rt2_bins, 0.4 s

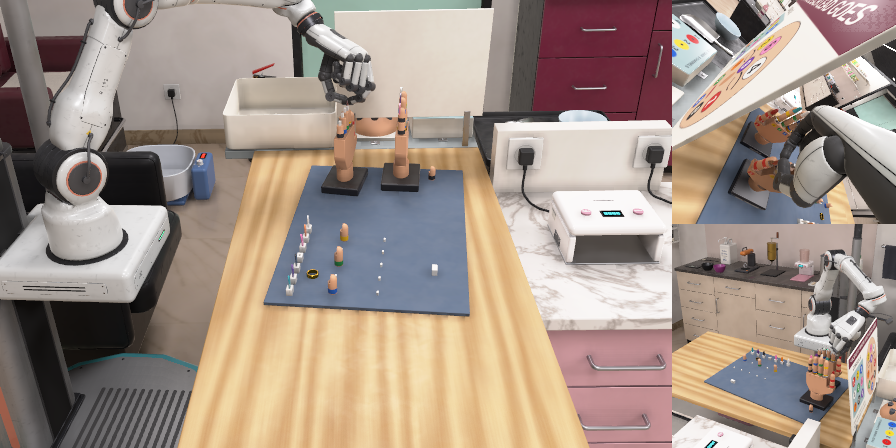R 601 345 183, 1 -28 -96, 97 -23 8, 0, tips 25 56 154, 27 75 156, 9 64 89, -14 61 80, -31 59 72. Base. Camera 714 -1308 823, -8 86 -50, 100 8 -2

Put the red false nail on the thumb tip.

0 129 128 121 129 127 128 254 128 128 128 128 128 128 128 128 128 128 128 128 128 128 128 128 128 128
